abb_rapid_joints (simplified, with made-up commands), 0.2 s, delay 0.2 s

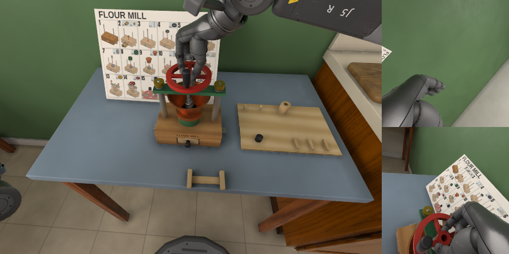R joints 115 25 -91 93 -81 58 -150, 504 39 1027, -12 13 -98, 72 69 0, 11, tips 16 28 124, 16 62 125, 7 45 63, -10 43 56, -22 42 51. L joints -36 50 26 133 -103 -57 -41, 309 442 1122, 0 0 100, -97 -26 0, 96, tips 15 11 123, 21 -104 125, 4 -105 125, -12 -105 122, -28 -103 103. Torso joints 211. Base. Head 4 45. Camera 133 7 1290, 61 4 -79, 6 -100 -1
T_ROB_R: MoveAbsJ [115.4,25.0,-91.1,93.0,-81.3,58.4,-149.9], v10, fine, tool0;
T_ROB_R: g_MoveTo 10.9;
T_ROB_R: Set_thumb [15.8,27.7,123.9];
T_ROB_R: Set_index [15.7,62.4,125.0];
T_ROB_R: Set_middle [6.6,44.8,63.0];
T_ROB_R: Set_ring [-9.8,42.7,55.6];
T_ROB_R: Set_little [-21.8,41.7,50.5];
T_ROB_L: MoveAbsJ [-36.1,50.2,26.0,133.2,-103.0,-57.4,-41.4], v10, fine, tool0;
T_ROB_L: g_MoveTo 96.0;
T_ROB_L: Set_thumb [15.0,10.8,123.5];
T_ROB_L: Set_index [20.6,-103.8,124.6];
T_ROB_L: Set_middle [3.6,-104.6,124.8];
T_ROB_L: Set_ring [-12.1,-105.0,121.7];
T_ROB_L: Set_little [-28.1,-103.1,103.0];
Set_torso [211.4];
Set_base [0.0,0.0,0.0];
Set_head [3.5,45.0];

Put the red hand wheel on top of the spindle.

T_ROB_R: MoveAbsJ [114.4,25.2,-91.6,93.7,-82.4,57.4,-149.5], v30, fine, tool0;
T_ROB_R: g_MoveTo 0.0;
T_ROB_R: Set_thumb [20.0,58.9,111.7];
T_ROB_R: Set_index [21.0,32.7,110.4];
T_ROB_R: Set_middle [6.6,44.9,63.0];
T_ROB_R: Set_ring [-10.1,42.7,55.6];
T_ROB_R: Set_little [-21.2,40.8,51.2];
T_ROB_L: Set_thumb [15.3,10.6,123.5];
T_ROB_L: Set_index [20.9,-104.2,124.3];
T_ROB_L: Set_middle [3.6,-105.2,125.0];
T_ROB_L: Set_little [-28.0,-102.9,103.7];
Set_base [0.2,0.0,0.0];
